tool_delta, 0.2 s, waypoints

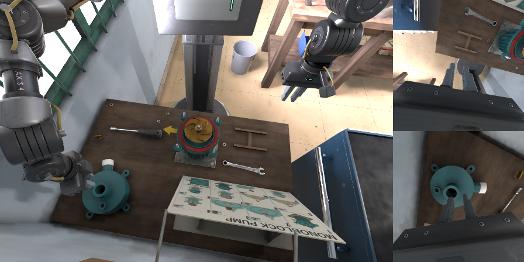R -334 614 128, 0 100 0, -42 0 91, 22. L 299 477 360, 0 100 1, -99 0 11, 19. Base. Camera 758, 1 89 45, 100 -1 0

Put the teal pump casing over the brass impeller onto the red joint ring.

R498499509500500508500 L500500500 B500500500
